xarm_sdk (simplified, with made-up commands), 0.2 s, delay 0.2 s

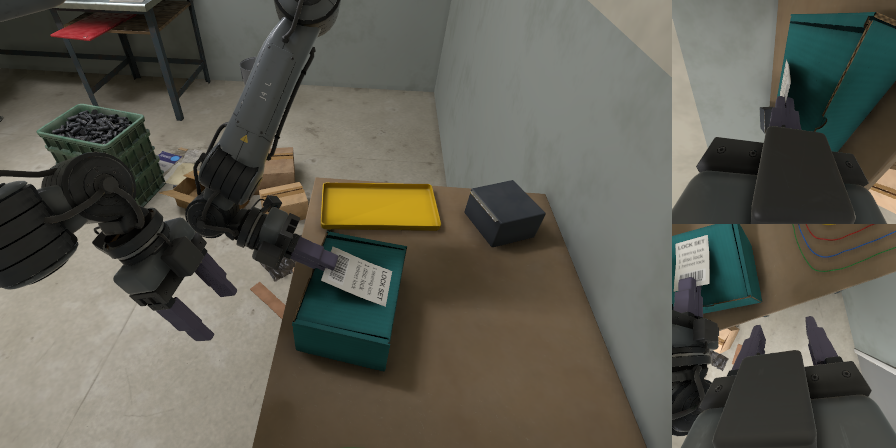R 428 -25 195, 44 16 -88, 33 -94 0, 59. L 475 175 126, 88 32 -34, -32 -12 -94, 0. Base. Camera 729 -185 651, -39 59 -70, 83 56 1
right.set_servo_cartesian([427.9, -24.9, 195.0, 179.9, -28.0, 19.6])
right.set_gripper_position(538)
left.set_servo_cartesian([475.1, 174.9, 126.1, -110.1, 0.0, -70.0])
left.set_gripper_position(2)
base.move(0.0, 0.0, 0.0)

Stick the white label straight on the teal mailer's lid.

right.set_servo_cartesian([427.8, -24.9, 195.0, 179.8, -28.1, 19.7])
left.set_servo_cartesian([469.6, 173.0, 111.0, -110.2, 0.0, -70.0])
left.set_gripper_position(0)
